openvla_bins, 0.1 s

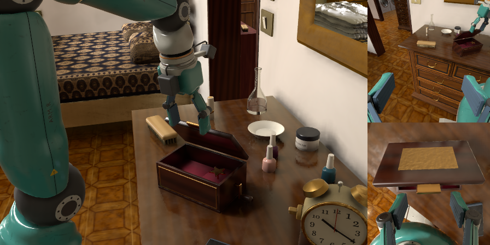R 11 2 776, 16 83 54, 80 21 -57, 65. L -545 -77 734, 82 0 57, 53 36 -77, 96. Camera 508, -5 -90 -42

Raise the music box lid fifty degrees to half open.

123 124 119 128 128 128 254 128 128 128 128 128 128 255
